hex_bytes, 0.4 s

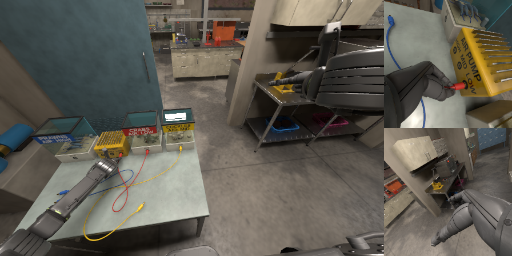R 265 154 347, -28 47 84, 96 10 26, 81, tips 13 -10 103, 18 89 104, 3 90 105, -11 90 102, -24 88 86. L -426 645 423, 22 56 80, 86 -50 11, 0, tips 13 -30 104, 14 -45 105, 5 -37 59, -8 -34 52, -18 -33 47. Base. Camera 684, 0 68 73, 100 0 0

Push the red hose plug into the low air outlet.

7FF7FC7F680080080000080080080080080080080080080080080080080080080084982083B800800800FFF7FF7EF7FC80580C7FD8007FF7D78028027E17F47FF7F1800800800
